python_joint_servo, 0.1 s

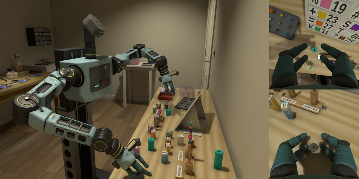R joints 51 77 -73 102 -92 27 -109, 543 -314 30, 59 38 -71, 59 -81 5, 35, tips 19 -25 131, 19 26 131, -19 26 131, -19 -26 131. L joints -19 107 20 128 -96 72 -23, 439 340 167, 32 12 -94, 34 -94 0, 33, tips 19 25 131, 19 -25 131, -19 -25 131, -19 25 131. Torso joints 656. Base. Camera 826 -926 575, -45 85 -28, 89 46 -1
right.servo_j([0.882, 1.342, -1.274, 1.777, -1.607, 0.470, -1.908])
right.gripper.move(0.035)
right.move_thumb(0.019, -0.025, 0.131)
right.move_index(0.019, 0.026, 0.131)
right.move_middle(-0.019, 0.026, 0.131)
right.move_ring(-0.019, -0.026, 0.131)
left.servo_j([-0.332, 1.867, 0.347, 2.229, -1.679, 1.250, -0.407])
left.gripper.move(0.033)
left.move_thumb(0.019, 0.025, 0.131)
left.move_index(0.019, -0.025, 0.131)
left.move_middle(-0.019, -0.025, 0.131)
left.move_ring(-0.019, 0.025, 0.131)
torso.move(0.656)
base.move(0.000, 0.000, 0.000)

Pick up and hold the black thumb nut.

right.servo_j([0.890, 1.346, -1.269, 1.785, -1.612, 0.487, -1.896])
right.move_middle(-0.019, 0.027, 0.132)
right.move_ring(-0.019, -0.026, 0.132)
left.move_index(0.019, -0.025, 0.132)
left.move_middle(-0.019, -0.025, 0.132)
left.move_ring(-0.019, 0.025, 0.132)
